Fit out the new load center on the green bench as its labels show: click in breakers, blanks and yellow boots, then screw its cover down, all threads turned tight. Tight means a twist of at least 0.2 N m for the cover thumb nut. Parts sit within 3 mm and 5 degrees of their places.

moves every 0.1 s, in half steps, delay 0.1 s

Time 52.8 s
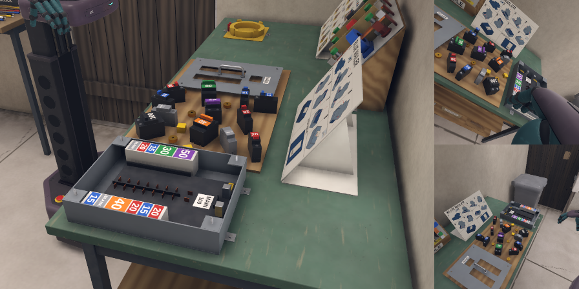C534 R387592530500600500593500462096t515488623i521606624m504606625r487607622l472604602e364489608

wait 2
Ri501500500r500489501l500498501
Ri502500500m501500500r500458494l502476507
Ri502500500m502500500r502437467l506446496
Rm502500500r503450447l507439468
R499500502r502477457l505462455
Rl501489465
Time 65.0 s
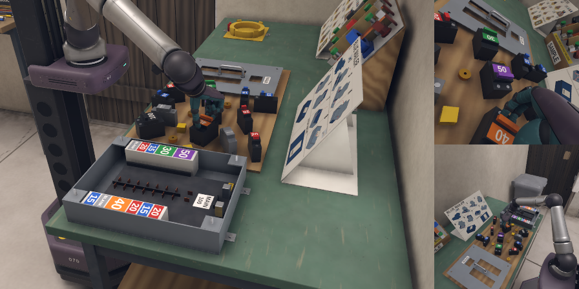C534 R495651500500600500558500581038t516521624i523574625m506573625r490540564l478539558e419558521

R498496504t502527492i499485497m500485495r500500497l501501497
R498486504
R499470502r500500497
R497444501i499487497r500501497l500500498
R497424501
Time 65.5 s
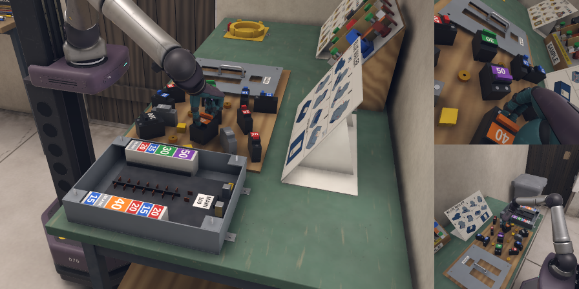C534 R495649500500600500558500582036t515521624i524572625m507573625r490540560l479540554e418557521

R499408502r500501497l500501498
R499404502
R499416502
R499434502r500501499l500501499
R499458502
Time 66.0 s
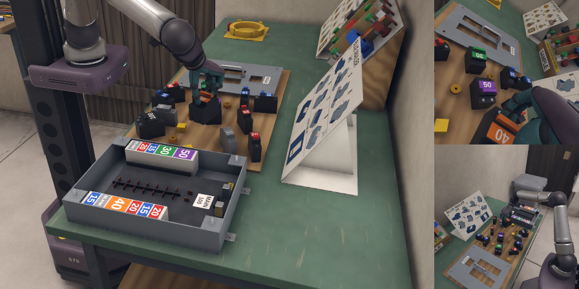C534 R495631500500600499558500581036t516521624i524572625m507573625r490541557l479541552e416551526

hold
Rr499501499
hold
hold
R493488495500510500500
R489480486500524500500
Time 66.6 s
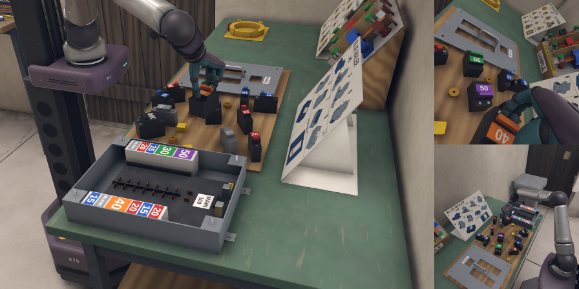C534 R495627500500600500558500581036t516521624i524572625m507573625r490542556l478542551e415550527

R480478471500548500500
R470482459500568500500
R459486438501586498500
R452490424501594498500
R446492413500600500500
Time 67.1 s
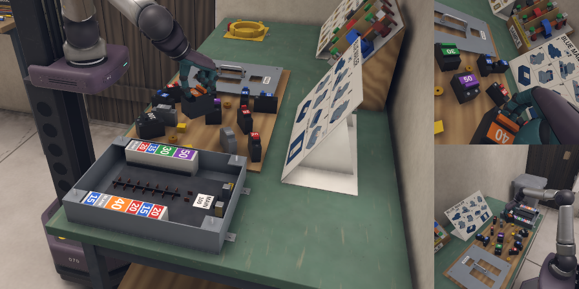C534 R490624491500600500587500549036t516521624i524572625m507573625r489542556l478542551e409544532

R444494408500600500500
R443496407498600499500
R441496406498600499500
R443496407498600499500
R443496407500600500500
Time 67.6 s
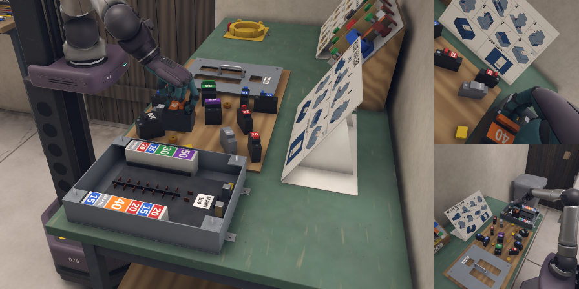C534 R478624471500600500597500477036t516521624i524572625m507573625r489542556l478542551e404538540

R444498408500600500500
R443498405497600501500
R445502406497600501500
R444506408497600501500
R446512409497600501500
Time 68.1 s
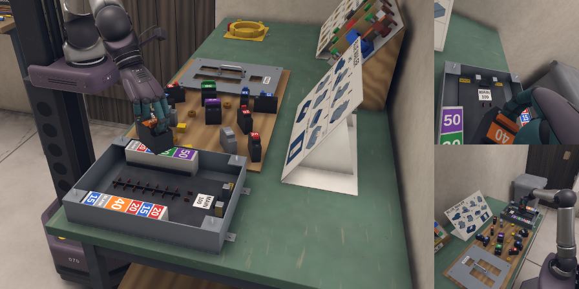C534 R465625451501600501556501417036t516521624i524572625m507573625r489542556l478542551e413537546

R447514411497600501500
R453514423499596502500
R463512436498590504500
R474508454498572504500
R484504471497550503500
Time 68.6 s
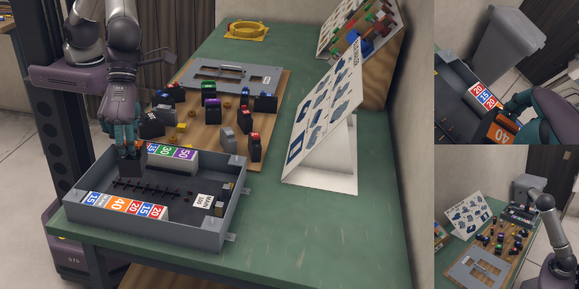C534 R455628434501600501488501401036t516521624i524572625m507573625r489542556l478542551e435548544

R490500487497528501500
hold
R497498501499504502500
R499498502
hold
